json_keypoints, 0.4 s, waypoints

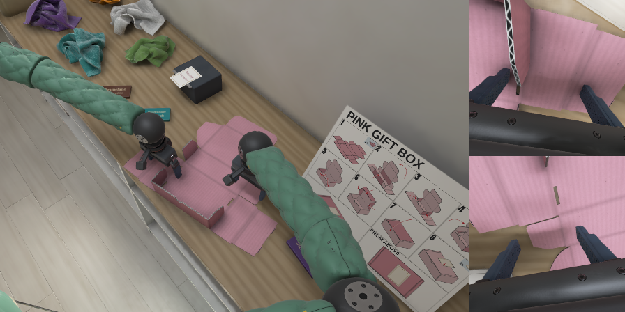R 783 -176 60, 0 6 -100, -2 100 6, 87. L 697 105 16, 8 0 -100, -5 100 0, 110. Base. Camera 310 -502 1037, 45 36 -82, 63 -78 0
{"right": {"points": [783.5, -182.3, 180.3, 783.9, -229.0, 57.4, 782.2, -122.1, 63.5]}, "left": {"points": [687.6, 104.9, 135.6, 694.1, 170.0, 16.0, 700.0, 40.6, 16.0]}, "base": [0.0, 0.0, 0.000]}

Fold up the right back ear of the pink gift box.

{"right": {"points": [784.6, -184.1, 133.9, 786.3, -230.3, 10.9, 782.6, -123.5, 17.4]}, "left": {"points": [686.1, 105.3, 126.1, 693.2, 170.8, 6.6, 698.7, 41.1, 6.4]}, "base": [-0.1, -0.4, 0.000]}
